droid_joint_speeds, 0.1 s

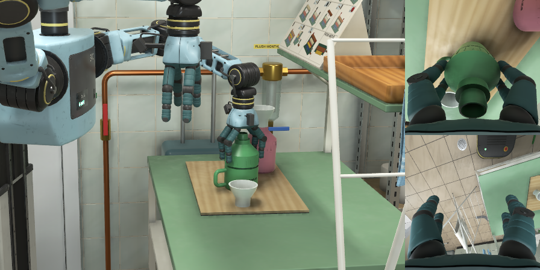R joints -8 133 27 110 -45 88 123, 391 -280 361, 0 0 -100, 0 100 0, 112, tips 19 -66 131, 19 66 131, -19 66 131, -19 -66 131. L joints 101 62 -113 103 -89 76 74, 469 303 105, 1 1 -100, 82 57 1, 83, tips 18 50 131, 19 -50 131, -19 -51 131, -19 50 131. Torso joints 694. Base. Camera 578 -1491 632, -12 96 -26, 99 13 2

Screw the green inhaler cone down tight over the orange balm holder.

[0.00, 0.00, 0.00, 0.00, 0.00, 0.00, 0.00, 0.00, 0.000, 0.000, 0.000, 0.000, 0.000, 0.000, 0.000, 0.000, 0.000, 0.000, 0.000, 0.000, 0.00, 0.00, 0.00, 0.00, 0.00, 0.00, 0.00, 0.43, 0.000, -0.112, -0.006, 0.000, 0.131, -0.011, 0.000, 0.159, -0.006, 0.000, -0.133, -0.011, 0.000, 0.000, 0.000, 0.00]
